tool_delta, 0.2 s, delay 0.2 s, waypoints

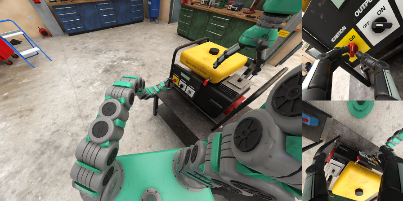R 353 248 369, 0 100 0, -92 0 38, 126, tips 0 -75 146, 12 74 147, -12 74 147. L 204 665 751, 83 0 56, 39 72 -57, 14, tips 0 16 145, 12 -15 146, -12 -15 146. Camera 865, 0 79 62, 100 0 0

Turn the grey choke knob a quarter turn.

R500500500 L524523471499501470508t500504501i500497501m500496501
